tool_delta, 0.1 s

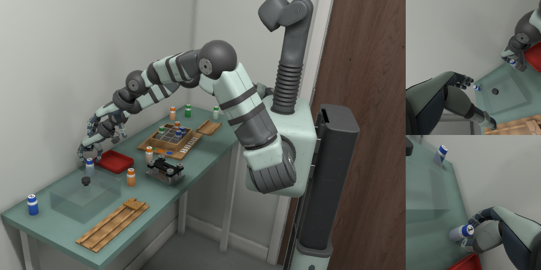R -354 761 1255, -3 100 0, -99 -3 -12, 34, tips 13 16 104, 20 63 105, 6 62 105, -8 34 55. L -246 554 1078, 0 100 0, 99 0 -15, 81, tips 13 10 103, 18 -89 104, 3 -89 105, -11 -90 102. Base. Camera 825, 3 45 89, 100 -8 0

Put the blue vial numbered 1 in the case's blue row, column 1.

R500500500500500500489t500507500i500493500m500494500r500500500 L500500500500500500500
